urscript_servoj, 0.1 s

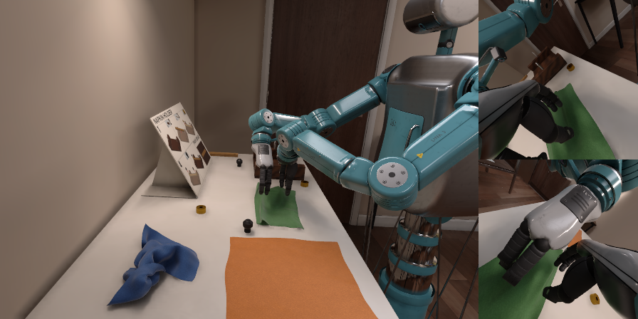R joints 56 7 -44 64 68 -78 -55, 523 -7 64, -1 0 -100, 0 100 0, 46, tips 15 16 124, 21 77 125, 4 77 125. L joints 51 15 -53 87 67 -76 -39, 451 -12 64, 0 0 -100, 1 100 0, 46, tips 15 -16 125, 21 -77 125, 4 -77 125. Torso joints 347. Base. Camera 605 895 436, 0 -95 -30, -100 -2 4
servoj([0.9851, 0.1263, -0.7737, 1.1190, 1.1846, -1.3676, -0.9575]) # right
rq_move(132) # right
set_thumb([0.015, 0.016, 0.124]) # right
set_index([0.021, 0.077, 0.125]) # right
set_middle([0.004, 0.077, 0.125]) # right
servoj([0.8861, 0.2536, -0.9170, 1.5168, 1.1668, -1.3186, -0.6825]) # left
rq_move(132) # left
set_thumb([0.015, -0.016, 0.125]) # left
set_index([0.021, -0.077, 0.125]) # left
set_middle([0.004, -0.077, 0.125]) # left
set_torso([0.347])
set_base([0.000, 0.000, 0.0000])

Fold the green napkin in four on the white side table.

servoj([0.9684, 0.1265, -0.7761, 1.1213, 1.1712, -1.3469, -0.9479]) # right
set_index([0.021, 0.077, 0.126]) # right
servoj([0.8779, 0.2561, -0.9208, 1.5043, 1.1747, -1.3121, -0.7145]) # left
set_thumb([0.016, -0.016, 0.124]) # left
set_index([0.022, -0.077, 0.125]) # left
set_middle([0.004, -0.078, 0.126]) # left
